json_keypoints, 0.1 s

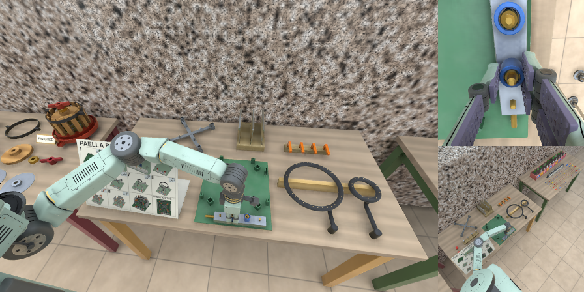R 433 -581 54, 0 -1 -100, -100 2 0, 23. Base. Camera 97 -599 785, 68 12 -72, 15 -99 -3
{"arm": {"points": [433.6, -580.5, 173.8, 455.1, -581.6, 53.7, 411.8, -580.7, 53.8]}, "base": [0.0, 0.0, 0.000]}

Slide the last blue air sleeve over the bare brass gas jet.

{"arm": {"points": [433.6, -580.6, 172.7, 460.3, -581.8, 52.7, 406.7, -580.7, 52.7]}}
